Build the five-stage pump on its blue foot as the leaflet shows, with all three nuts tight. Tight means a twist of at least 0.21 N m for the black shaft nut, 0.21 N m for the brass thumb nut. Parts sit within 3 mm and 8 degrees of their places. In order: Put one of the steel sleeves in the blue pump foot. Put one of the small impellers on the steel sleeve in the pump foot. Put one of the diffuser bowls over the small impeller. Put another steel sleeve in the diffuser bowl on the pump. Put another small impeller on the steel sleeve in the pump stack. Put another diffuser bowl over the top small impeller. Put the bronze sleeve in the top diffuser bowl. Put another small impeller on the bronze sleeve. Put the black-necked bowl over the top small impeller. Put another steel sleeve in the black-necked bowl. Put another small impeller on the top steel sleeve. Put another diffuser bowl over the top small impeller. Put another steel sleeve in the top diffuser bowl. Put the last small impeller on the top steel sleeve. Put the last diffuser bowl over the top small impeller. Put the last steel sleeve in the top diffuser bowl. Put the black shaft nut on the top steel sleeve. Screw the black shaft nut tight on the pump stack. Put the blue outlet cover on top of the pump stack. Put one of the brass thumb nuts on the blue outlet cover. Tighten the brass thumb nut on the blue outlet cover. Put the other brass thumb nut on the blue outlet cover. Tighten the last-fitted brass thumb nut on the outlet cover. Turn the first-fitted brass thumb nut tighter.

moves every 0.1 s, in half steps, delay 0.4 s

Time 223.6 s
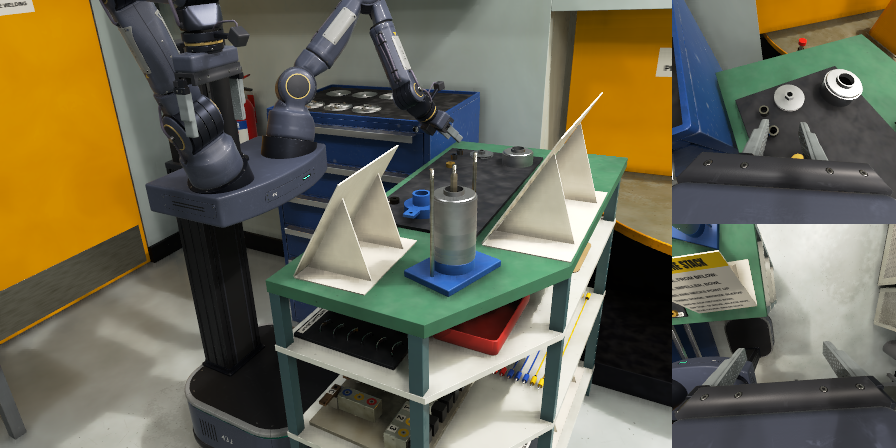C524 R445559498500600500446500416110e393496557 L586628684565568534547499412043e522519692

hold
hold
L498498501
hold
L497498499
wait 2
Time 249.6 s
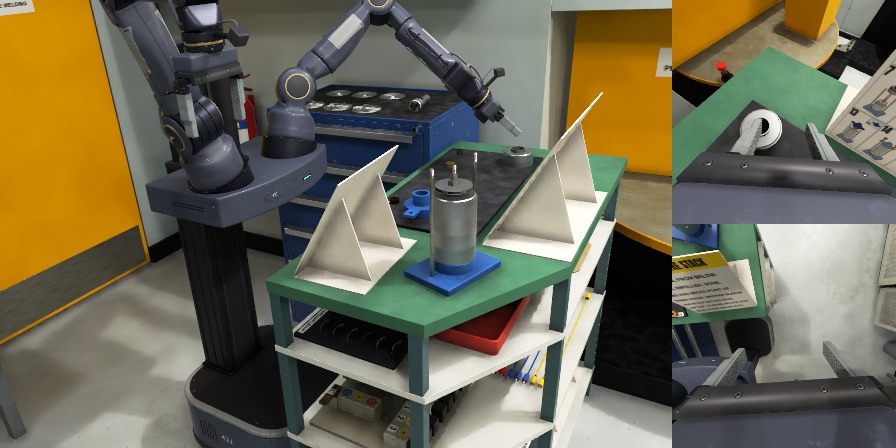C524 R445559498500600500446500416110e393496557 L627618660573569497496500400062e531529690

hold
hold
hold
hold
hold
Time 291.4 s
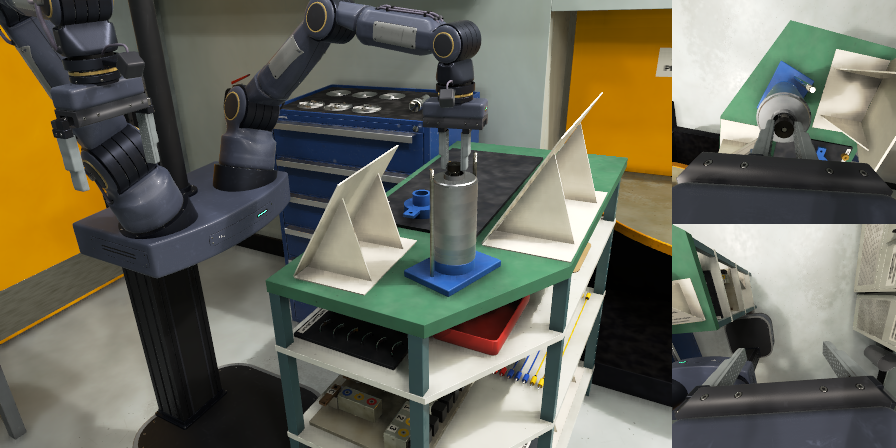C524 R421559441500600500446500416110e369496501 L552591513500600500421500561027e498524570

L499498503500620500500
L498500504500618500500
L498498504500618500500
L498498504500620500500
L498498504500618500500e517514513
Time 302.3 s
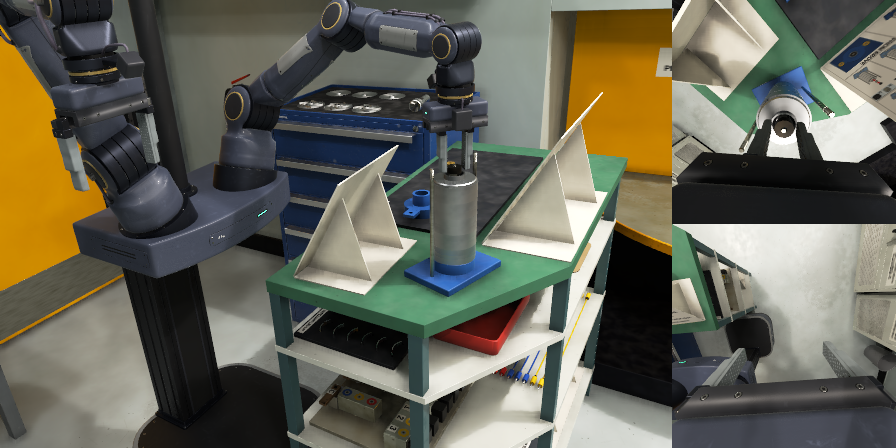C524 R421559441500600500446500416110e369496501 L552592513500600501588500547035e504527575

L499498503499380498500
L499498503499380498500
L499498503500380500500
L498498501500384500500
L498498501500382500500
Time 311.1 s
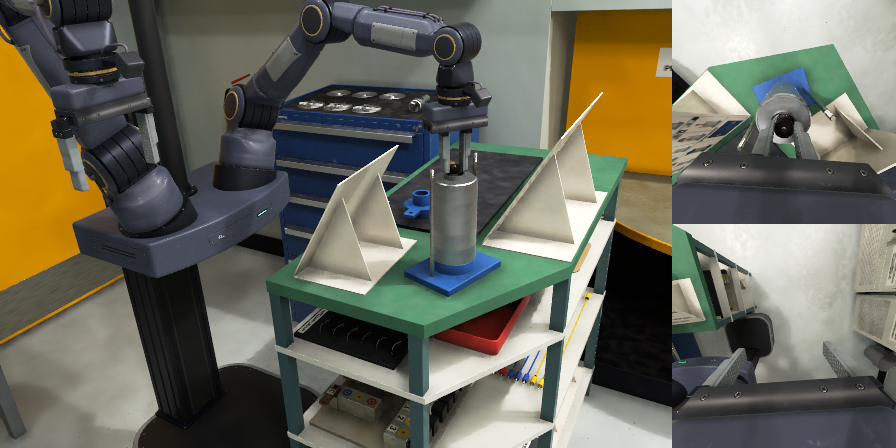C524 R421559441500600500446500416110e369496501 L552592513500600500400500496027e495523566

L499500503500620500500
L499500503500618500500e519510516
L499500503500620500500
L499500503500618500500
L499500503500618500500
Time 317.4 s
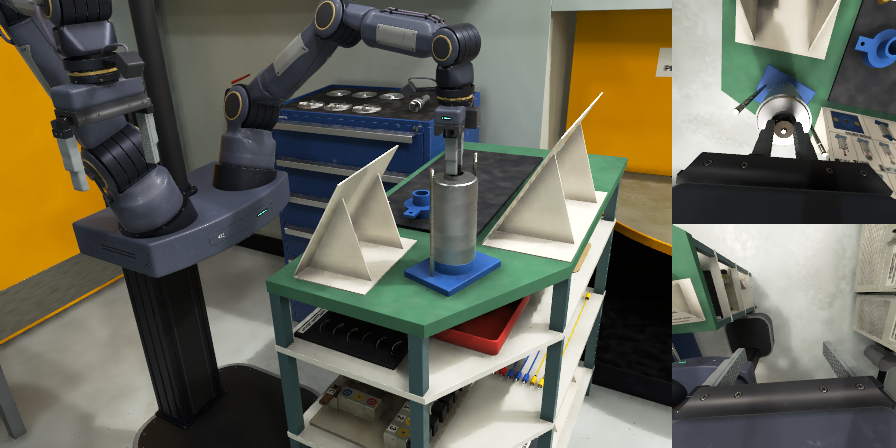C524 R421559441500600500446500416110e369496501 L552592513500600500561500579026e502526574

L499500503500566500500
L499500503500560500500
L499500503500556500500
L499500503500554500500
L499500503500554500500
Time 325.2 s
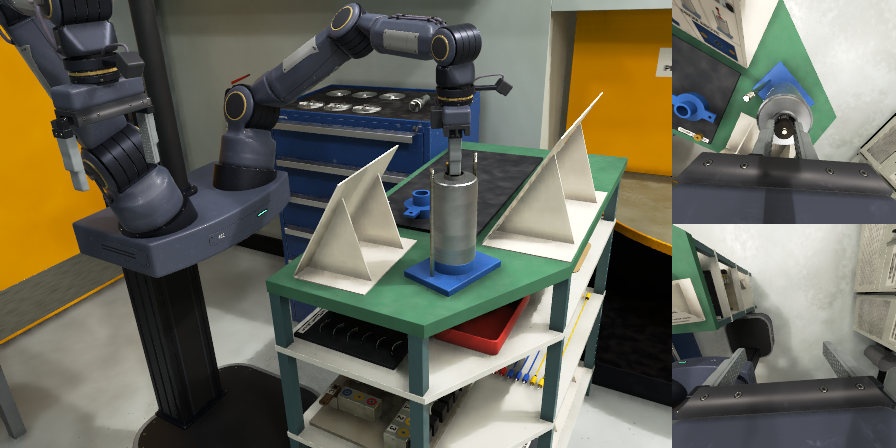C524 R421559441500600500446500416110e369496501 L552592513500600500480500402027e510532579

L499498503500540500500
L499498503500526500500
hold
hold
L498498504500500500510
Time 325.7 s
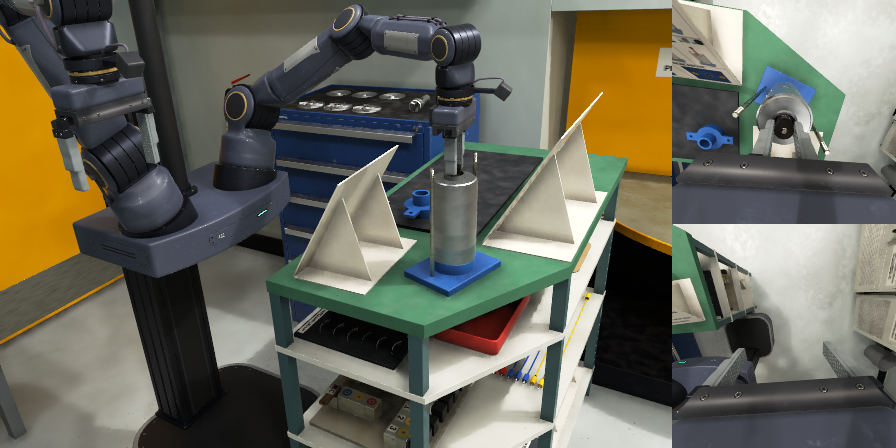C524 R421559441500600500446500416110e369496501 L552592513500600500443500418027e510533580

L498498504500500500508
hold
hold
hold
hold
L498500501500492500500
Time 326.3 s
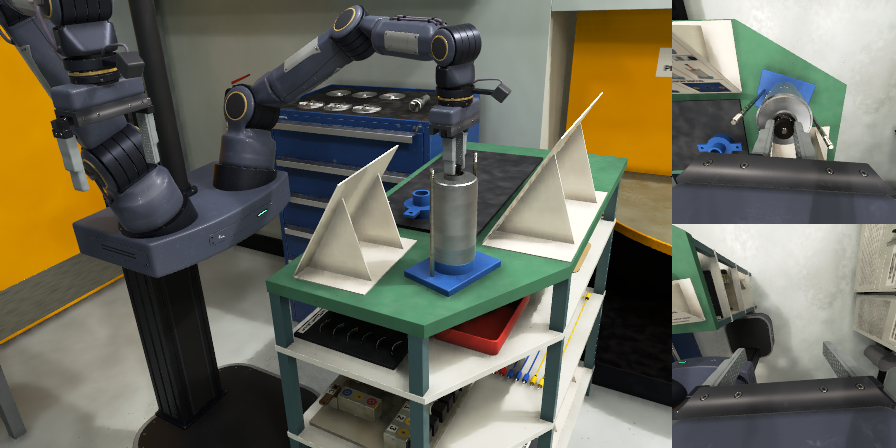C524 R421559441500600500446500416110e369496501 L552592513500600500437500422028e510533580

L498500501500450500500
L498498501500406500500
L498496501500382500500e494496494
L499498503500378500500
L499500503500376500500
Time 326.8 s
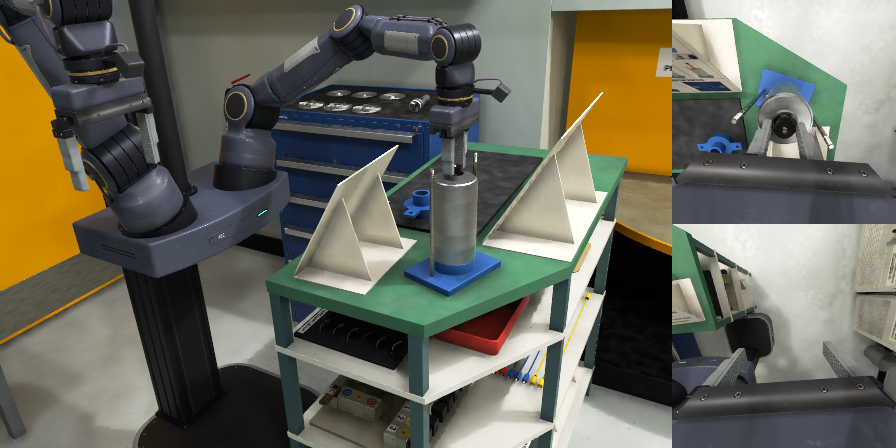C524 R421559441500600500446500416110e369496501 L552593513500600500448500414035e510532580

L499498503499376498500
L498498501499376498500
L499498503500382500500
L499498503500426500500
L498498504500468500500
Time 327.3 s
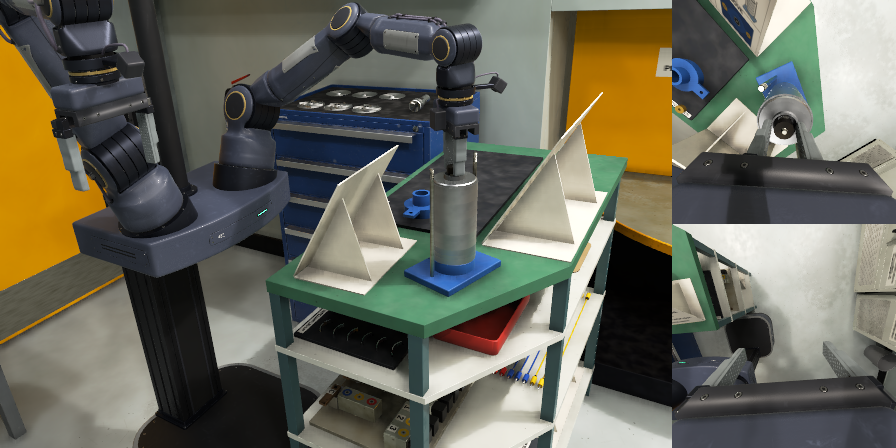C524 R421559441500600500446500416110e369496501 L552592513500600500551500414035e508530578

hold
hold
L499500503500502500465
hold
hold
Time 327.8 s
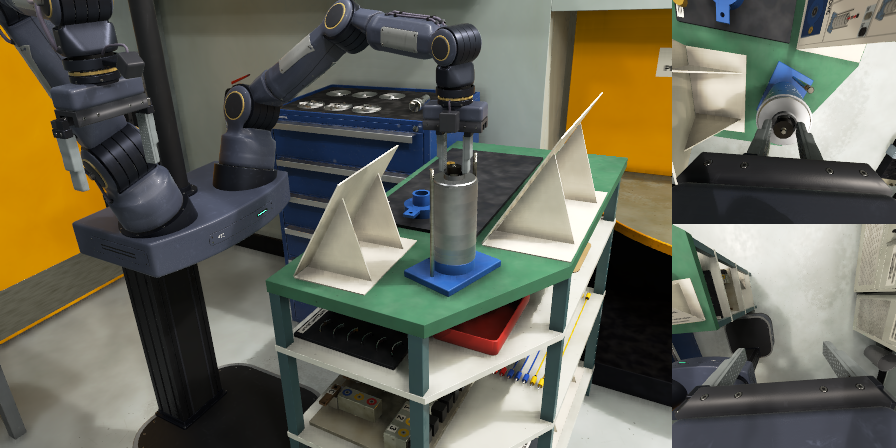C524 R421559441500600500446500416110e369496501 L552592513500600500589500455035e506528577

hold
L499498503500502500500
L499498503500518500500
L498498501500534500500
L498498501500542500500
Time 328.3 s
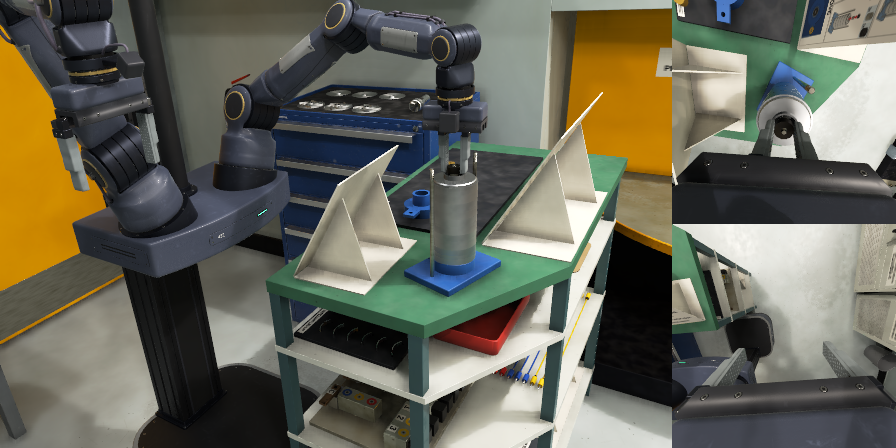C524 R421559441500600500446500416110e369496501 L552592513500600500589500454026e506528577

L499498503500544500500
L499498503500544500500
L499498503500544500500
L498498501500546500500
L499498503500544500500
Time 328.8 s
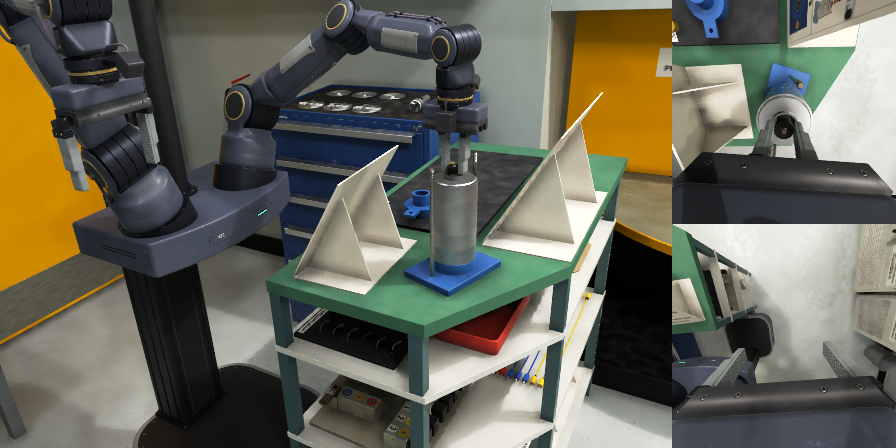C524 R421559441500600500446500416110e369496501 L552592513500600500570500429026e507529577

L497498502498544501500
L497498502498544501500
L499498503499544498500
L499498503499544498500
L499498503500542500500
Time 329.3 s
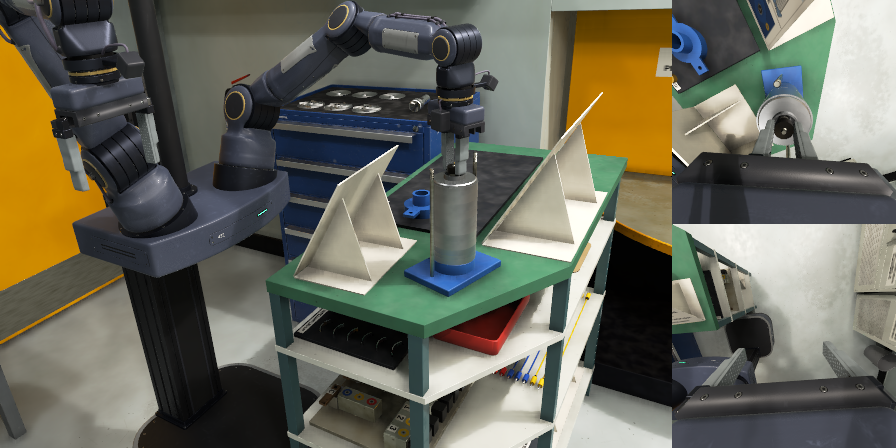C524 R421559441500600500446500416110e369496501 L552592513500600500540500408026e508530578

L499498503500544500500
L499500503500544500500
L497498502500544500500
L497498502500544500500e508512502
L499498503500544500500
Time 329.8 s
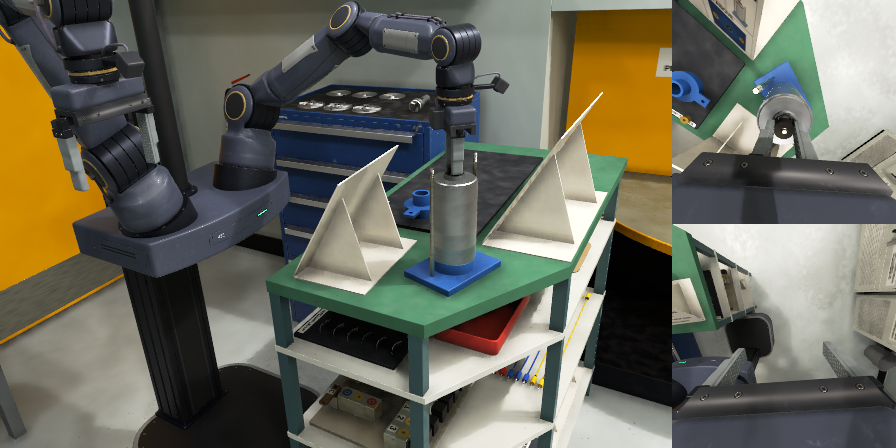C524 R421559441500600500446500416110e369496501 L552592513500600500502500400026e509531579

L499500503500544500500
L499498503500544500500
L499498503500544500500
L499498503500540500500
L499498503500526500500
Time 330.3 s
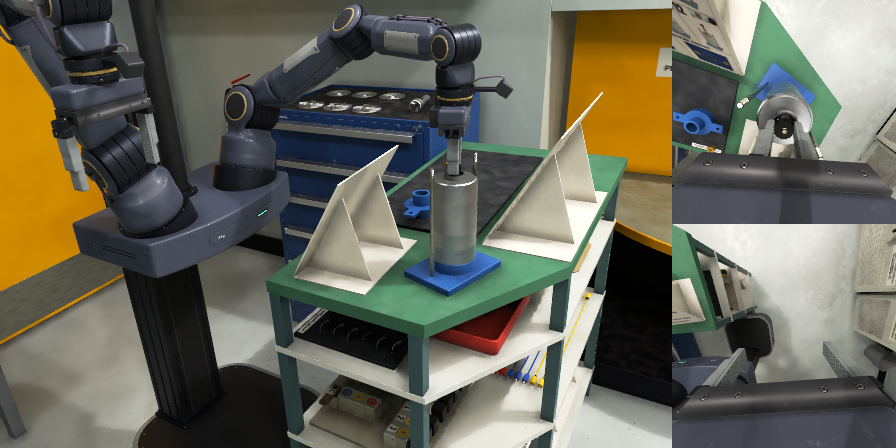C524 R421559441500600500446500416110e369496501 L552592513500600500463500407026e510533580

hold
hold
L497498502500500500510
L497498502500500500509
hold
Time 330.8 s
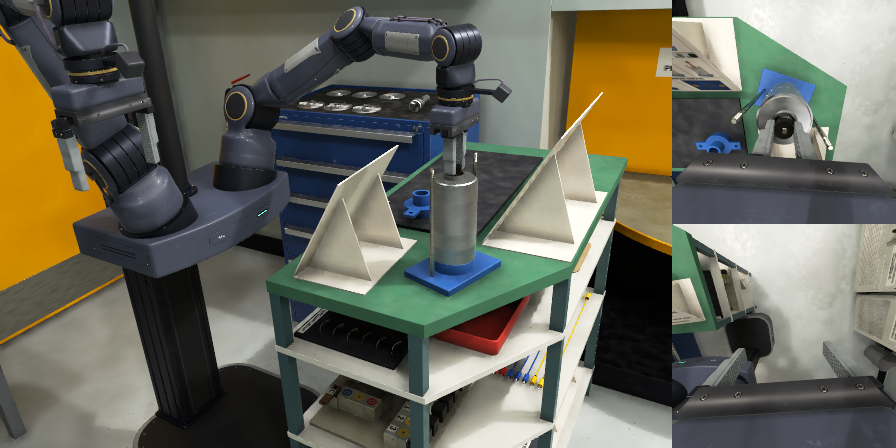C524 R421559441500600500446500416110e369496501 L552592513500600500439500421026e511533580

L499498503
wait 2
L499500503500492500500
L498498501499452498500
L498498501499408498500
L497498502500384500500
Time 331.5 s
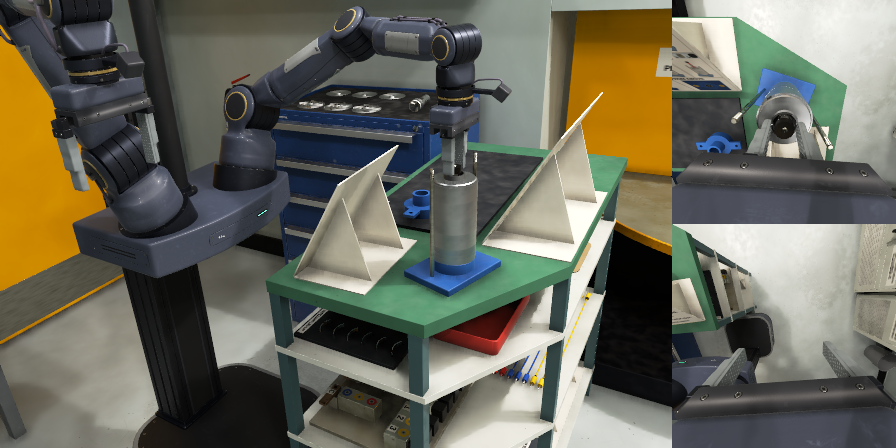C524 R421559441500600500446500416110e369496501 L552592513500600500439500421035e511533580

L499500503500376500500
L499498503500376500500
L499498503500376500500
L499498503500378500500
L498498501499388498500e494494494
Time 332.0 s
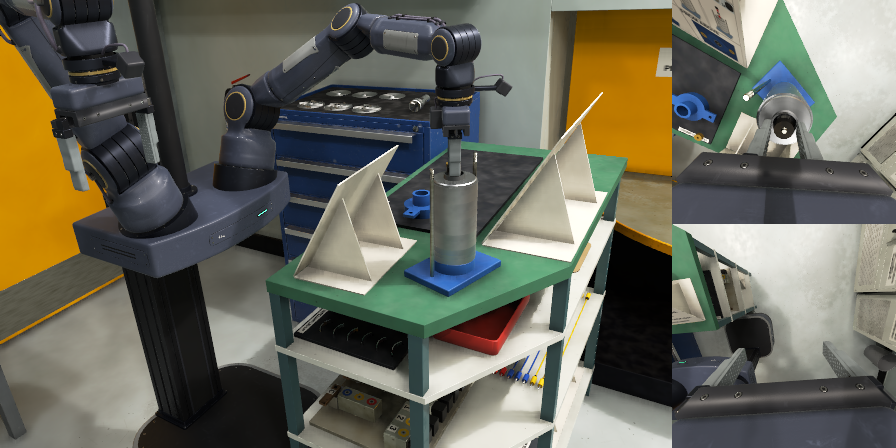C524 R421559441500600500446500416110e369496501 L552592513500600500510500400035e509531579

L498498501499424498500
hold
hold
hold
L498498504500500500465
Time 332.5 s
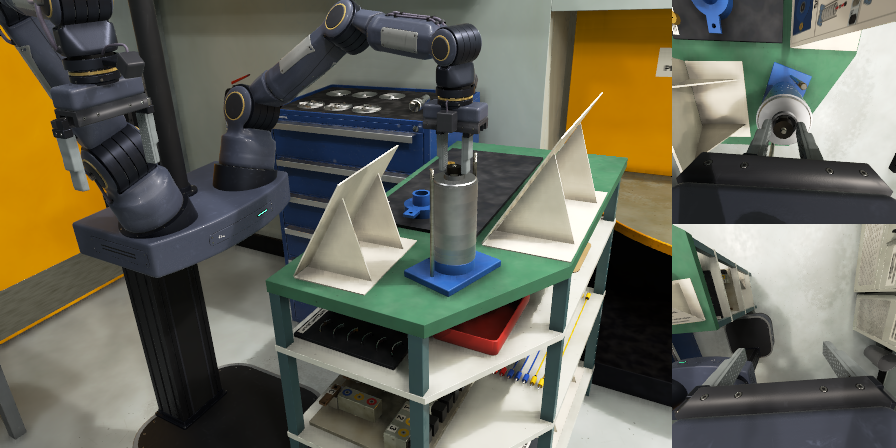C524 R421559441500600500446500416110e369496501 L552592513501600500588499452035e506529577

hold
hold
hold
hold
hold
L498500501500510500500
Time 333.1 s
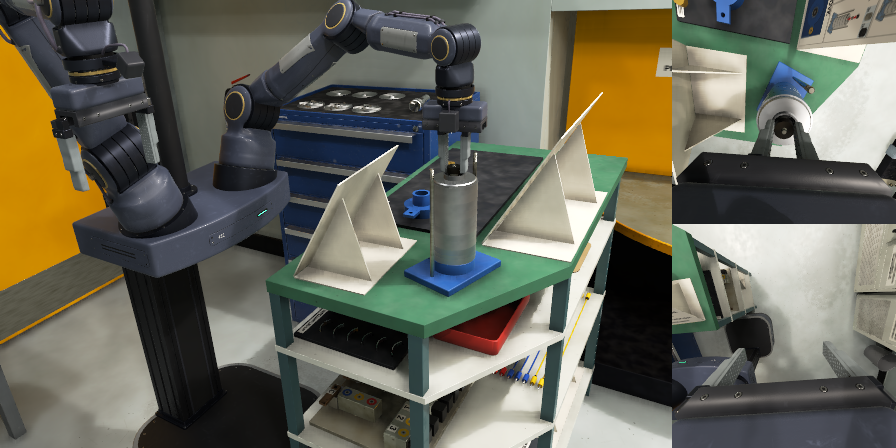C524 R421559441500600500446500416110e369496501 L552592513501600500589500454027e506528577

L498500501500526500500
L499500503500540500500
L499500503500544500500
L499500503500544500500
L498500501500544500500
L498500501500544500500
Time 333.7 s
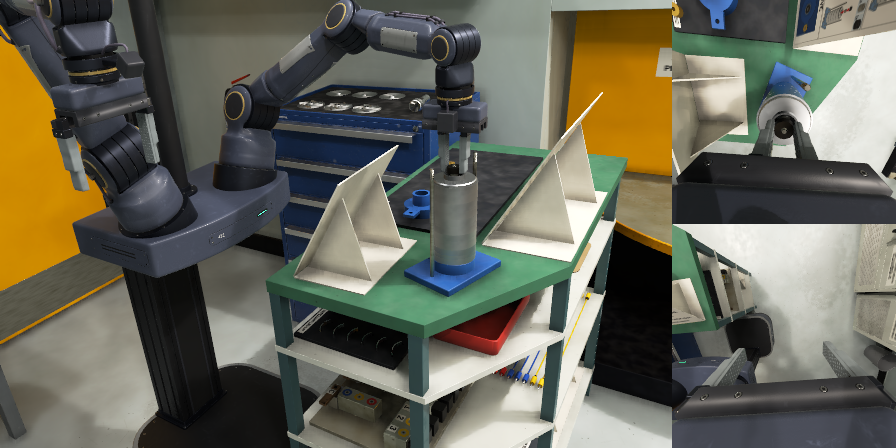C524 R421559441500600500446500416110e369496501 L552592513501600500578500437027e507529577

L497500502500546500500
L498500504500544500500
L499500503500544500500
L499500503500544500500
L498500501500544500500
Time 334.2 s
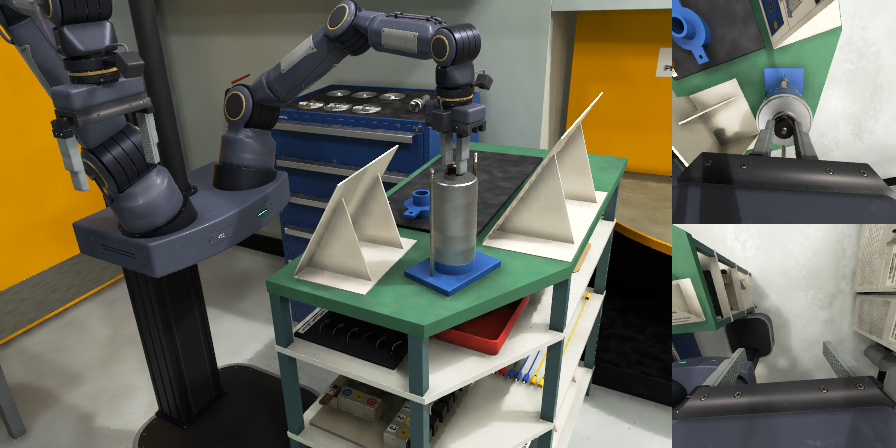C524 R421559441500600500446500416110e369496501 L552592513501600500550500414027e508530578

L499500503500544500500
L499500503500544500500
L498500504500544500500
L497500502501544502500
L498500501501544502500
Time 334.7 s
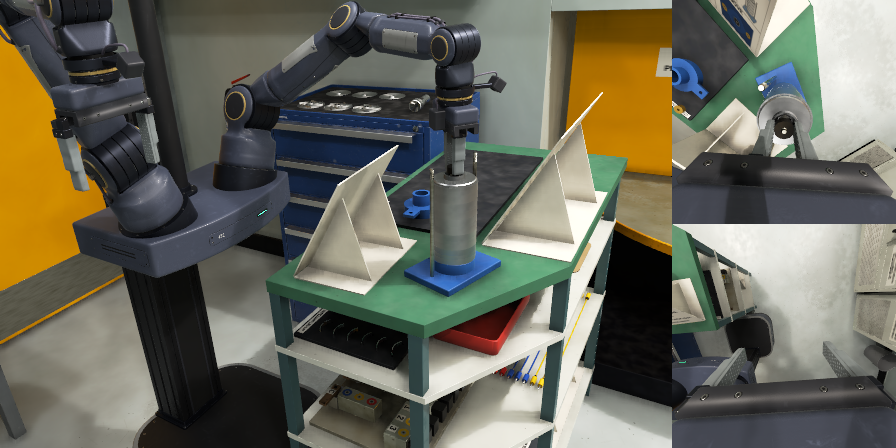C524 R421559441500600500446500416110e369496501 L552592513501600500513500401027e509531579

L499500503500544500500
L499500503500544500500
L498500504500544500500
L498500504500544500500
L499500503500544500500
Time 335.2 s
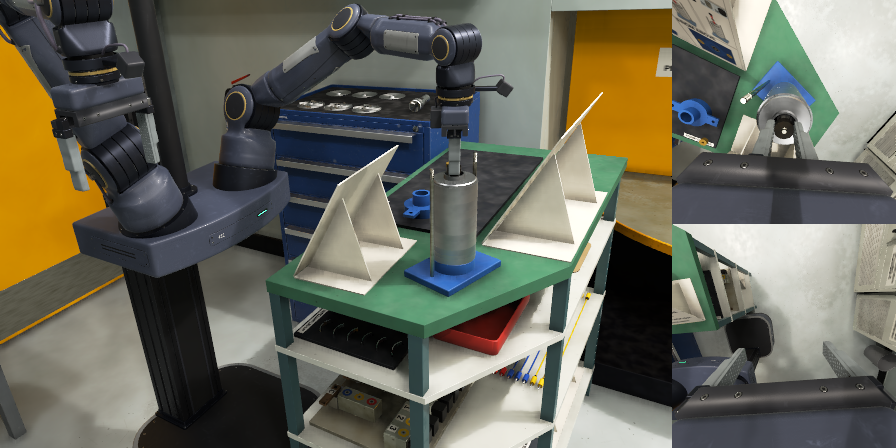C524 R421559441500600500446500416110e369496501 L552592513500600500469500405027e510532579

L499500503500534500500
L499500503500516500500
L498500504500504500500
hold
hold
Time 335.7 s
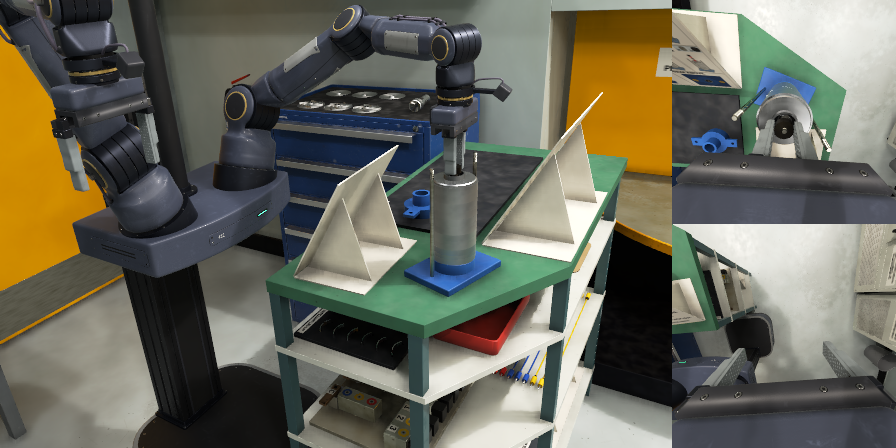C524 R421559441500600500446500416110e369496501 L552592513500600500438500421027e510533580

L498500504500498500510
L498500504500498500509
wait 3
L498498501500500500500
L498496501500474500500
L498498501500426500500e499500494
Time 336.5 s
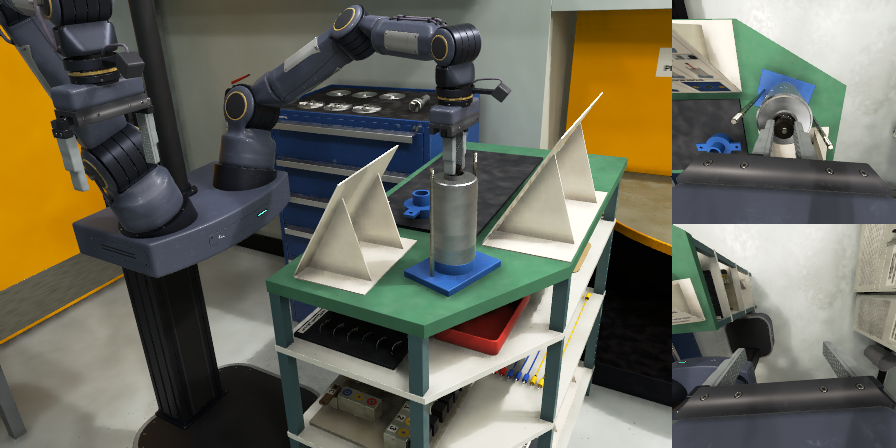C524 R421559441500600500446500416110e369496501 L552592513500600500438500422030e510532580

L498498501500392500500
L499498503500378500500
L499496503499376498500
L499498503500376500500
L498500501500376500500
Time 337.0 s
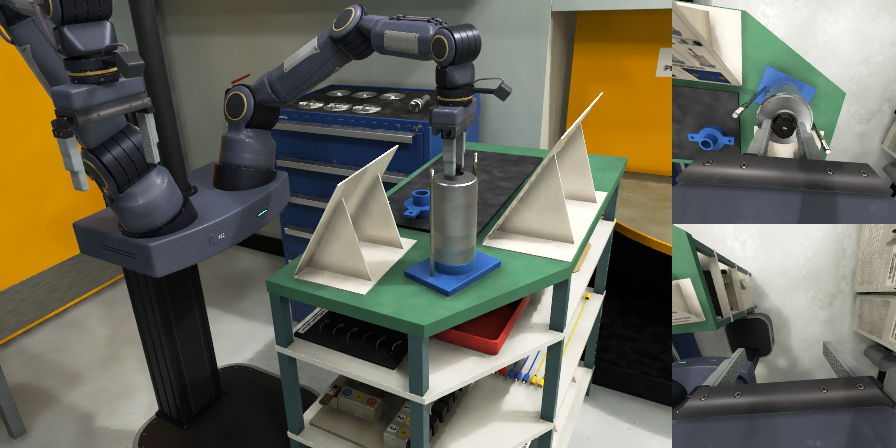C524 R421559441500600500446500416110e369496501 L552592513500600500467500406036e510532579

L499500503500376500500
L499498503500404500500
L498496504500450500500
L499498503500486500500
hold
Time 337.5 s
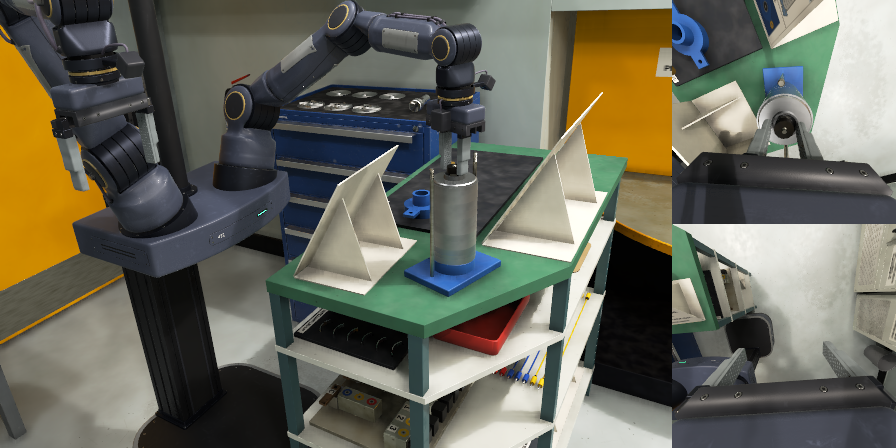C524 R421559441500600500446500416110e369496501 L552593513500600500577500436036e507529577

hold
L497498502500500500465
hold
hold
hold
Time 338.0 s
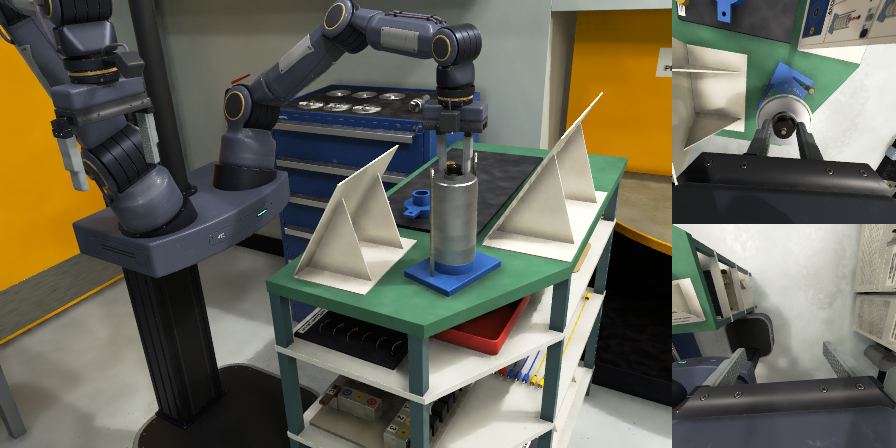C524 R421559441500600500446500416110e369496501 L552592513500600500589500455036e506528577

hold
hold
L499500503500510500500
L499500503500528500500
L499500503500540500500
L499500503500544500500
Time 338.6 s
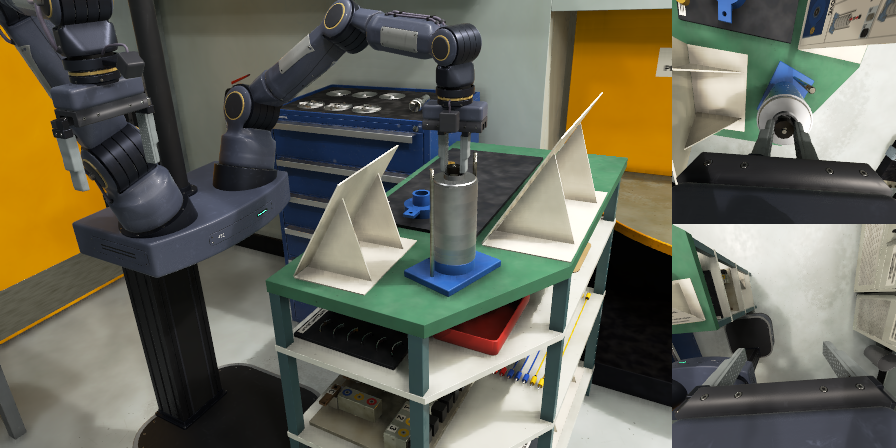C524 R421559441500600500446500416110e369496501 L552592513500600500589500455027e506528577

L499500503500544500500
L499500503500544500500
L499500503500544500500
L499500503500544500500e509510506
L499500503500544500500
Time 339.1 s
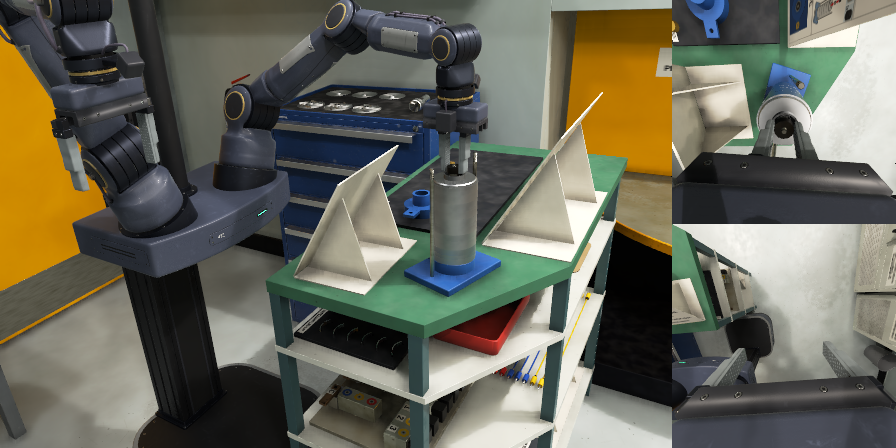C524 R421559441500600500446500416110e369496501 L552592513500600500573500432027e507529577

L498500504500544500500
L498500504500544500500
L499500503500544500500
L499500503500544500500
L498500501500544500500
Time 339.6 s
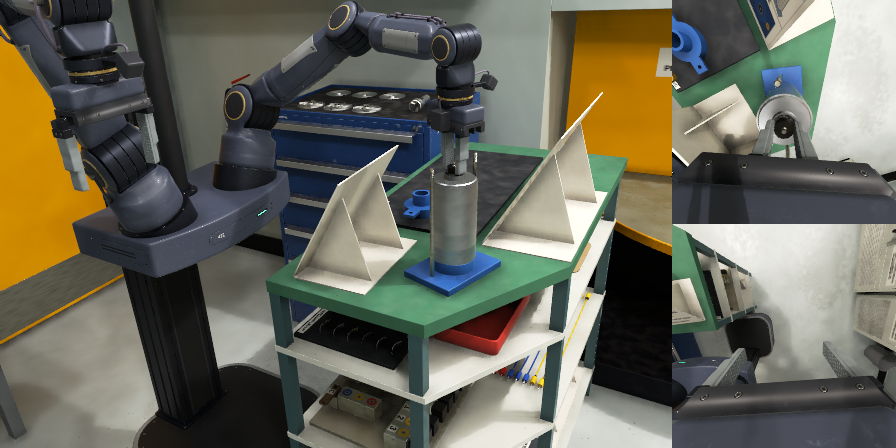C524 R421559441500600500446500416110e369496501 L552592513500600500540500409027e508530578

L498500504500544500500
L499500503500544500500
L499500503500546500500
L499500503500544500500
L499500503500542500500
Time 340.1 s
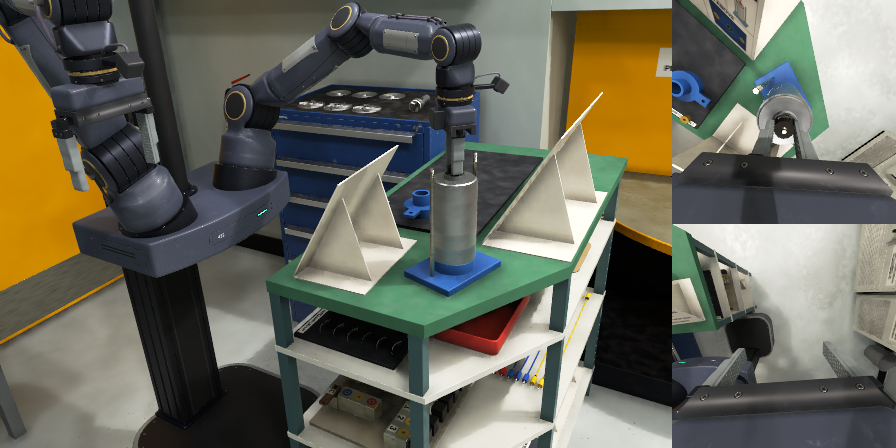C524 R421559441500600500446500416110e369496501 L552592513500600500502500400027e509531579

L498500504500542500500
L498500501500544500500
L498500501500544500500
L499500503500534500500
L498500504500518500500
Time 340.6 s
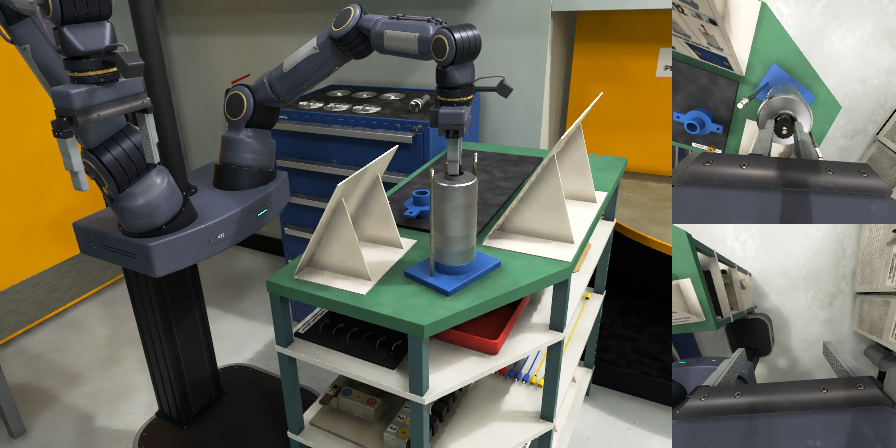C524 R421559441500600500446500416110e369496501 L552592513500600500463500407027e510532580

hold
hold
L499500503500498500510
L499500503500498500508
hold
